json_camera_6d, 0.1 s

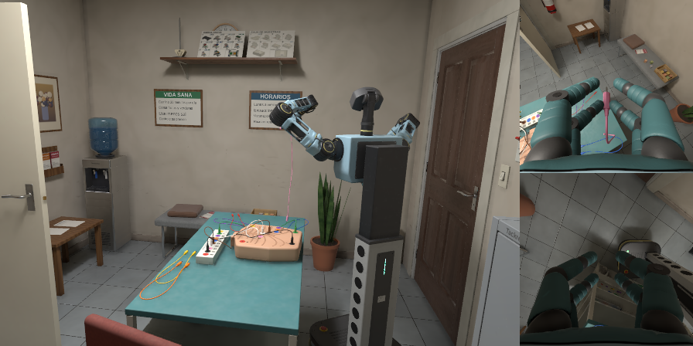R 718 102 2190, 8 97 21, 36 17 -92, 24, tips 18 -20 131, 19 20 131, -19 20 131, -19 -20 131. L 135 -290 1992, -67 47 57, 59 -13 80, 17, tips 19 17 131, 19 -17 131, -19 -11 131, -19 12 131. Base. Camera 693, 2 -98 -19
{"right": {"position": [0.718, 0.102, 2.190], "rotation": [0.929, -0.146, 0.341, 0.363, 0.170, -0.916], "gripper": 0.024, "thumb": [0.018, -0.020, 0.131], "index": [0.019, 0.020, 0.131], "middle": [-0.019, 0.020, 0.131], "ring": [-0.019, -0.020, 0.131]}, "left": {"position": [0.135, -0.290, 1.992], "rotation": [-0.455, -0.871, 0.186, 0.585, -0.135, 0.800], "gripper": 0.017, "thumb": [0.019, 0.017, 0.131], "index": [0.019, -0.017, 0.131], "middle": [-0.019, -0.011, 0.131], "ring": [-0.019, 0.012, 0.131]}, "base": [0.000, 0.000, 0.000]}

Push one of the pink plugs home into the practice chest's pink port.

{"right": {"position": [0.718, 0.102, 2.190], "rotation": [0.929, -0.145, 0.341, 0.363, 0.169, -0.916], "gripper": 0.023, "thumb": [0.018, -0.020, 0.131], "index": [0.019, 0.020, 0.131], "middle": [-0.019, 0.020, 0.131], "ring": [-0.019, -0.020, 0.131]}, "left": {"position": [0.139, -0.301, 2.008], "rotation": [-0.449, -0.875, 0.182, 0.591, -0.138, 0.795], "gripper": 0.018, "thumb": [0.019, 0.017, 0.131], "index": [0.019, -0.017, 0.131], "middle": [-0.019, 0.002, 0.126], "ring": [-0.019, -0.002, 0.125]}, "base": [0.000, 0.000, 0.000]}
